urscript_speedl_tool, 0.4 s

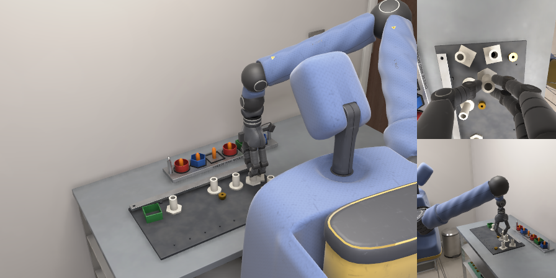R 105 910 1355, 0 100 0, 37 0 -93, 15, tips 0 -19 176, 15 19 178, -15 18 178. Base. Camera 1822, -3 50 87, 100 6 0

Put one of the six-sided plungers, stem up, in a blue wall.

speedl(in_tool([0.111, -0.183, -0.060, -0.01, 0.00, -0.05]), a=5)
rq_move(255)
set_thumb([0.000, 0.000, 0.000])
set_index([0.000, 0.000, 0.000])
set_middle([0.000, 0.000, 0.000])
set_base([0.000, 0.000, 0.000])
